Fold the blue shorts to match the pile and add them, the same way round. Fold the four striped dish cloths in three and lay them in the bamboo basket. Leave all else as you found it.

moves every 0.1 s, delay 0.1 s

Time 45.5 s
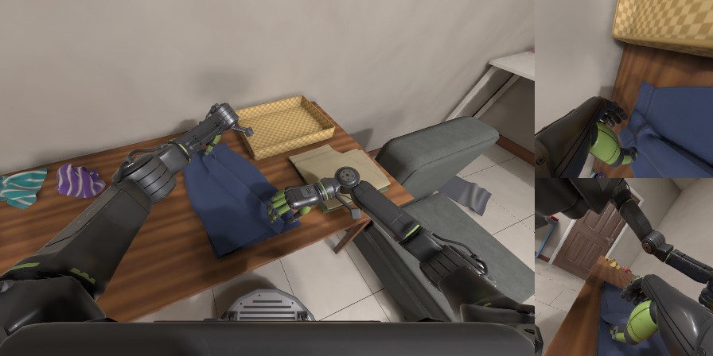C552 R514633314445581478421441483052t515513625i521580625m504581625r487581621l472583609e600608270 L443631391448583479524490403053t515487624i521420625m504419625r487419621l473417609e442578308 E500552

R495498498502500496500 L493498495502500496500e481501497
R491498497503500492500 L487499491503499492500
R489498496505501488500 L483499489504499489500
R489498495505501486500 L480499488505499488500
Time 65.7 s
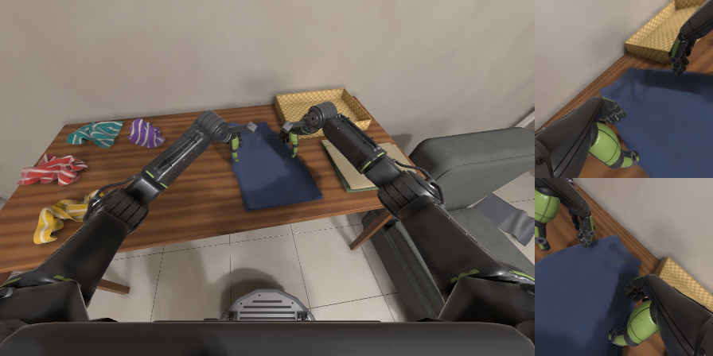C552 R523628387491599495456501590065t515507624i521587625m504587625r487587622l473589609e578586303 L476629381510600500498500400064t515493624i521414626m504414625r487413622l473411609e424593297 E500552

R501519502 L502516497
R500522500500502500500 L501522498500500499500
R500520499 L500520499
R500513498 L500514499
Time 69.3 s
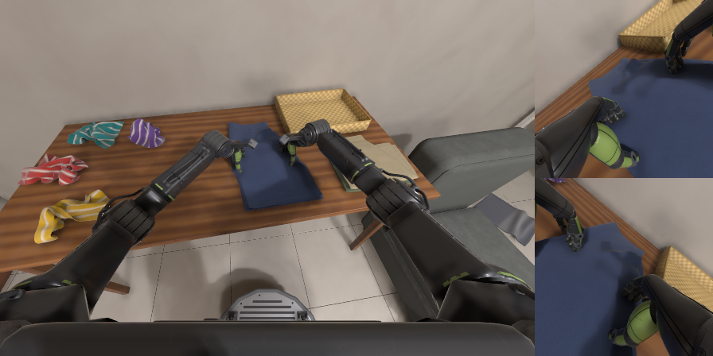C552 R524641390489599496462499593065t515507624i521587625m504587625r487587622l473589609e573591302 L477642381512599501497501400064t515493624i521414626m504414625r488413621l473411609e426599294 E500552

Lt500499500
hold
R500504498 Lr499499500
R500504498500499498500 Lm500497501
R500505498501499497500t500499500 L500504498499500501500
R500505498501499497500m500501501 L500504498500500501500
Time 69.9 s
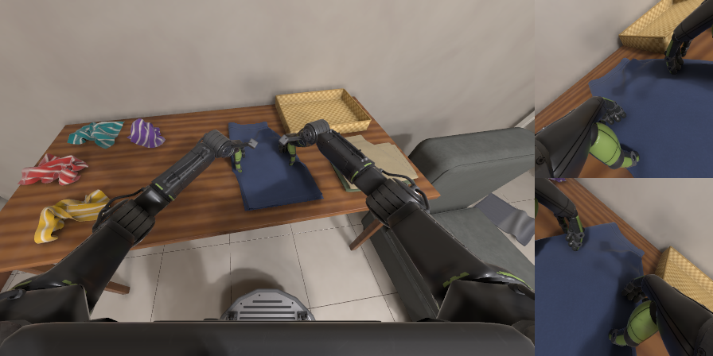C552 R524642390491600498461499592064t515507624i521587625m504586625r487587622l473589609e573591302 L477642382512599501498501400064t515493624i521414626m504414625r487413621l473411609e426599294 E500552

R500504497501499497500 Lm500497501
R500504497500499497500
Lt501499500r500500501
Rt499500500 L500503499
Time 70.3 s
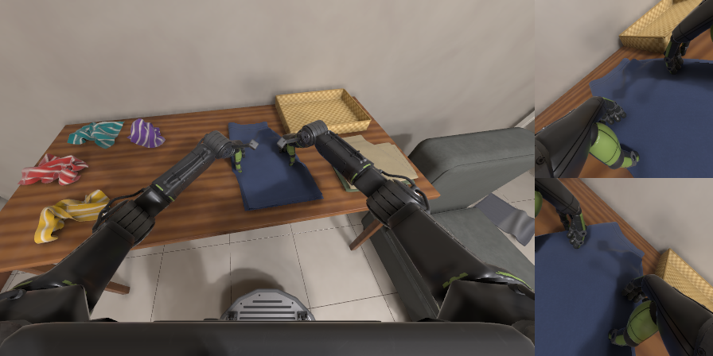C552 R523642390494600500461498592065t515507624i521587625m504586625r487587622l473589609e573591302 L477642381511599502498502400064t515493624i521414626m504414625r487412621l473411609e426599294 E500552

Lm500497501
hold
Rm501502501 Lm500496500
Lr500500499
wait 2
Rt499505500i500494500m500496500r500496500l500494500 Lt500494500i500504500m500503501r500505500l500503500
Rm500495500 Lt500495500m500505500
Ri500495500m500495500r500496500l500495500 Lt500495500i500505500r500505500l500503500
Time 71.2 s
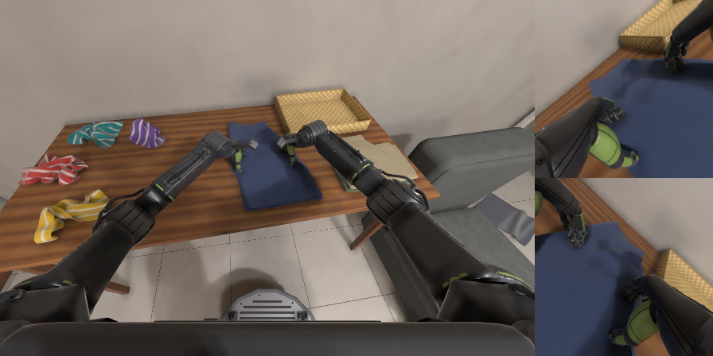C552 R523642390494600500461498592062t515508624i521584625m504586625r487585622l473585609e573591302 L477642381511599502498502400061t515491624i521416626m504414625r488415621l473414610e426599294 E500552

Rt500505500i500495500m500495500r500495500l500494500 L500503498t500495500i500505500m500505500r500505500l500504500
R501504498i500495500m500495500r500495500l500494500 Li500505500m500505500r500505500
Ri500495500m500495500r500495500l500495500 L500504498t500495500i500505500r500505500l500503500
Rt500505500i500495500m500501500r500495500l500495500 Lt500495500i500505500m500504500r500505500l500503500
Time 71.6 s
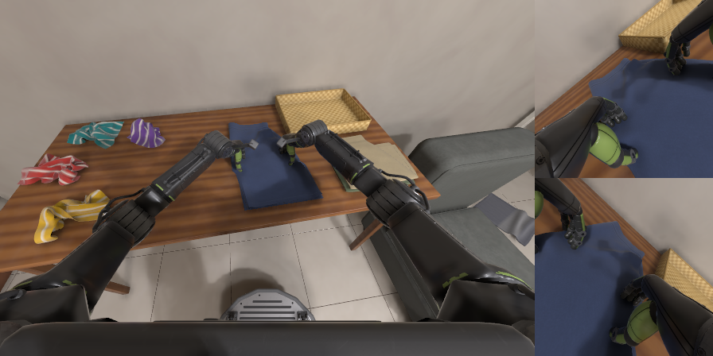C552 R523642390494600499460498592055t515510624i521579625m504582625r487579622l473578609e573591302 L477642381511599502497502400053t515488624i521421626m504419625r488420621l473418610e426599294 E500552

Ri500495500r500494500l500494500 Li500505500m500504501r500505500l500503500
Rt500505500i500495500r500494500l500495500 Lt500495500i500506500m500504501r500505500l500503500
Rt500506500i500495500r500494499l500495500 Lt500501500i500506500m500505500r500505500l500503500
Ri500495500r500494500l500495500 Lt500501500i500506500m500505500r500505500l500503500
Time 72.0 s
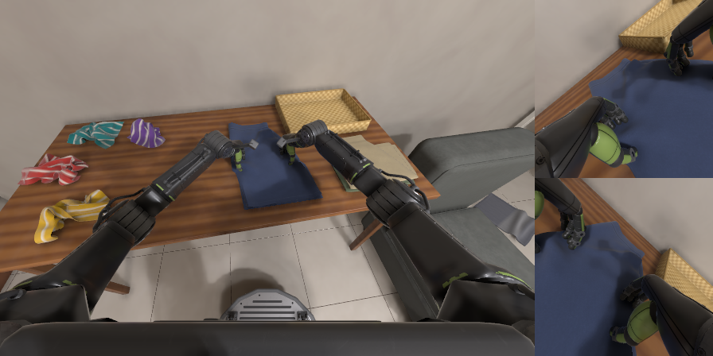C552 R523642390494600499460498592052t515512624i521575626m504582624r487572622l473571609e573591302 L477642382511599502497502400047t515486624i521427626m504422625r488425622l473422610e426599294 E500552

Rt500506500i500494500r500494500l500495500 Li500506500m500505500r500505500l500503500
Rt500506500i500494500r500495500l500495500 Li500507500m500505500r500505500l500503500
Rt500506500i500493500r500494500l500495500 Li500507499m500505500r500505500l500503500
Rt500507500i500492499r500494500l500495500 Li500507499m500504500r500505500l500504500
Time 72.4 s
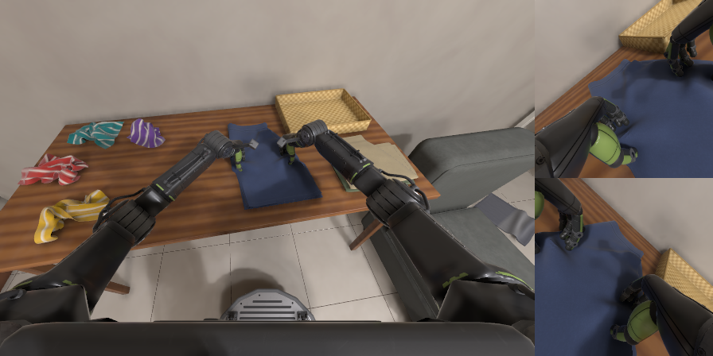C552 R523642390494600499460498592048t515514625i521572626m504582624r487565622l472565609e573591302 L477642382511599502497502400042t515488624i521434626m504427625r488431622l473426610e426599294 E500552

Rt500507500i500491499r500494500l500495500 Li500507499m500504500r500505500l500504500
Rt500508500i500497499r500494500l500495500 Li500505500m500504500r500505500l500504500
Rr500494500l500495500 Li500504500m500504500r500506500l500505500
R501503499t500504500i500498500m500501501r500497500l500497500 Li500505500m500504501r500506500l500505500
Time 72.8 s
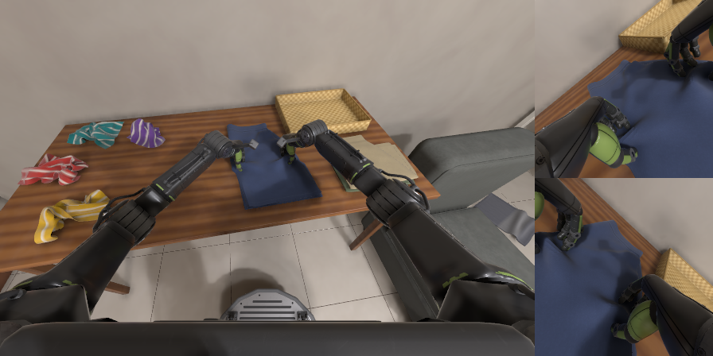C552 R523642390494600499460499592043t515517625i521568626m504582624r487558622l472558609e573591302 L477643382511599502497502400036t515487624i521441625m504432625r488436622l473431610e426599294 E500552

Rt502522495i499487497m500495500r500511499l500513500 Li500505500m500504501r500506499l500506500
Rt504539487i499478493m500490499l500513500 Li500506500m500504500r500507499l500506500
Rt505546479i499474489m500486497r500507500l501508500 Li500506500m500505500r500506499l500506500
R501503498t504531484i499481492m500487498r500499500l501499500 Li500507499m500505500r500505500l500506500
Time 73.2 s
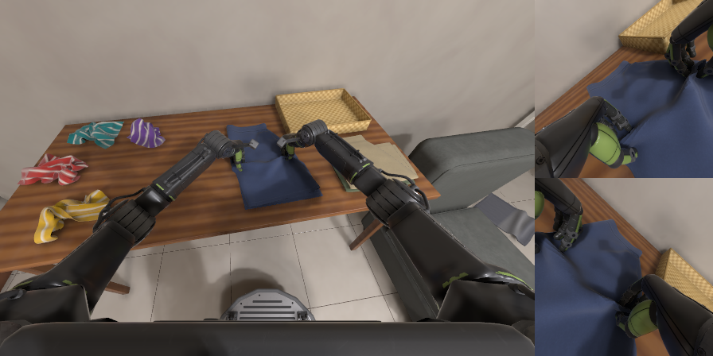C552 R523642390494600499460499592010t517541620i520556623m504576624r487566621l472568609e573591302 L478642381511599502497502400032t515488624i521446626m504436625r488443622l472438610e427599294 E500552

R501503498i499480492r500496500l500496500 Li500506498m500505500r500505500l500506500
Rt504527485i501478491m500494499r500495500l500495500 Lm500505500r500505500l500506500
R501503499t504529484i500476490m500495499r500495500l500495500 Lm500505500r500506500l500506499
Ri496475489m500494499r500495500l500496500 Lm500505500r500505500l500506499
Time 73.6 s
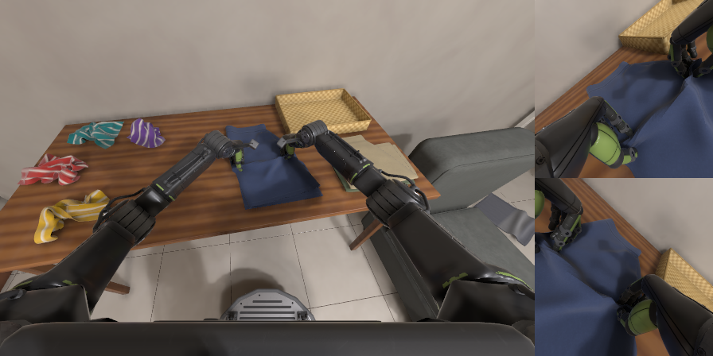C552 R523642390494600499460498592003t517543620i522556624m504565622r487562622l472564609e573591301 L478642381511599502497502400024t515488624i521456623m504441625r487449622l472446610e426599294 E500552

R501504499t504530483i497474489m500494499r500496500l500496500 L499505497m500505500
Rt504531482i497473488r500496500 Lm499505500
Rt504532481i497473487m500494498r500497500l500497500 Lt501480498i500502500m500503499
R501504498t505534480i496472487m500494498r500497500l500497500 Lt503462491i499510495m500507496
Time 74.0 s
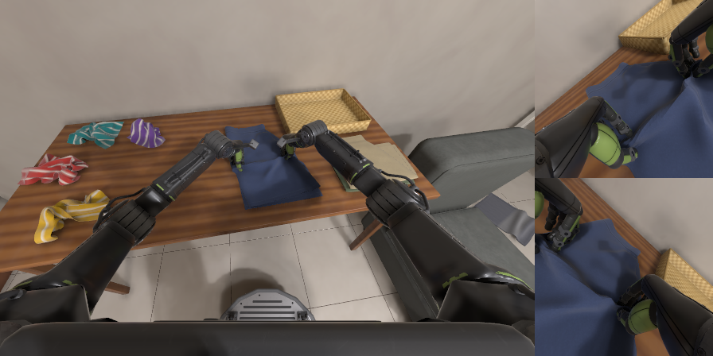C552 R523642390494600499460498592001t516542621i522555626m504562623r487557622l472559609e573591302 L478642382511599502497502400022t515488624i520457623m504444626r487452622l472451609e426599294 E500552

Rr500497500 L498505498t505449481i497518489m501512494
Rt505535479i497471486m501494498r500497500l500498500 Lt504454479i497520488
Rt505536478i496470485m501494498r500497500l500498500 Lt503457479m500508497
L498504498t503456479m500508497
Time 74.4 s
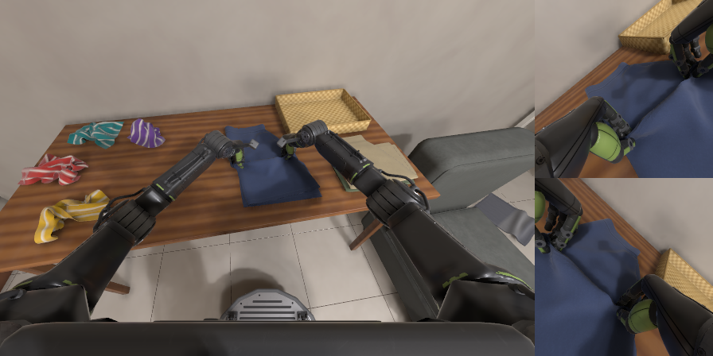C552 R523642390494600499460498592000t516542622i522555627m504560622r487554622l472556609e573591302 L478642382511599502497502400004t518472623i521454624m505452622r487452622l472451609e426599294 E500552

Ri496470485 Lm501509497
R501504499t505537477m500494498r500498499l500499500 Lt503456478m502509497
Ri496469485 Lt503455477m502510496
Rt505538477
Ri496469484l501499500
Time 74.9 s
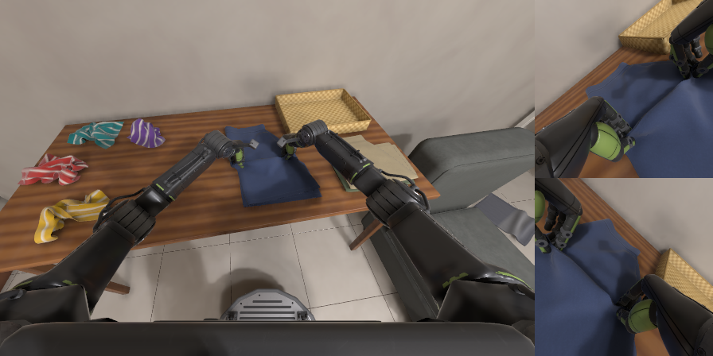C552 R523642390494600499460498592000t516541622i522554627m504559622r487552622l472554609e573591302 L478642381511599502497502400002t518471624i521454624m504454623r487452622l472451609e426599294 E500552

Rt506540476m500495498r501498500l501498500
Ri496469484m500494498
Lt503455477
L498504499
hold
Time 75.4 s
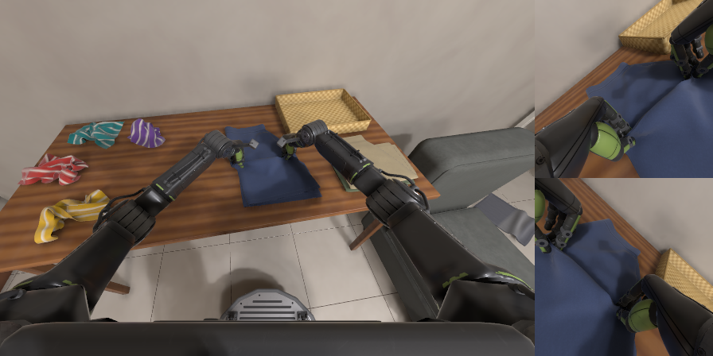C552 R523642390494600499460498592000t516542623i522554627m504558623r488551622l473552609e573591302 L478642382511599502497502400002t519471624i521453624m505454624r487452622l472451609e426599294 E500552

Lm500510494
L499504498
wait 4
R501503499
hold
R501504499
Lm500510495
hold
hold
